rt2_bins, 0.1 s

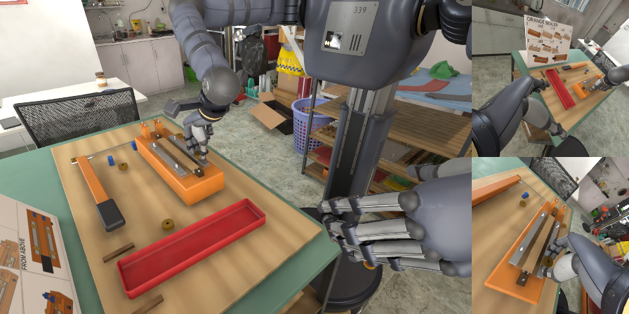R 497 -132 99, 0 0 -100, -3 -100 0, 22, tips 15 28 125, 24 65 125, 7 65 126, -10 40 66, -22 39 59. L 517 298 255, -36 -74 -57, -93 31 18, 96, tips 15 12 123, 21 -106 124, 4 -106 125, -13 -107 122, -28 -104 102. Base. Camera 766 371 441, -51 -67 -54, -78 63 -3

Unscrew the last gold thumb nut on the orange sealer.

0 128 128 128 128 128 136 239 128 127 128 128 127 128 128 128 128 128 128 128 128 128 128 128 128 128 128 128 128 0 128 128 128 128 128 128 128 128 128 128 128 128 128 128 128 128 128 128
